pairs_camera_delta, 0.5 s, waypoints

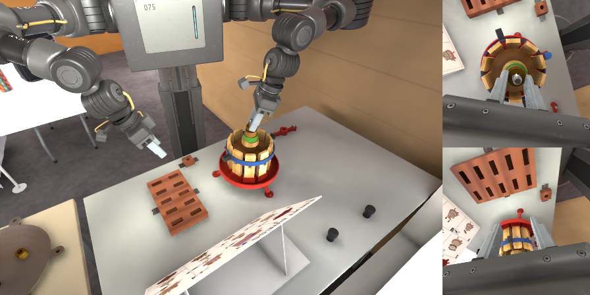R -187 1 688, 39 54 74, -49 -56 67, 50. L 101 -76 750, -29 72 63, 1 -66 75, 29. Base. Camera 669, -3 -76 -65

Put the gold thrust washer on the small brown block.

R: position x=+0 y=+0 z=+0 | L: position x=+0 y=+6 z=+5 rotation rx=-0.1 ry=+0.0 rz=+0.0 grip=+16 | base forward=+0 left=+0 turn_left=+0.0
